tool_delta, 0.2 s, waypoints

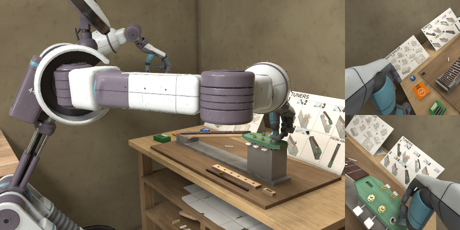R 382 398 1245, -1 100 0, 71 1 71, 0, tips 24 44 133, 27 71 136, 9 54 85. L -82 215 1881, 1 100 0, -94 0 -35, 42, tips 22 -16 147, 21 -101 148, 9 -55 93. Base. Camera 566, -1 23 97, 100 4 0

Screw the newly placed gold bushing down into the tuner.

R500498500500499536500t501506498i501493497m500500496 L500500500t499499500i500500500m500500499 B500500500
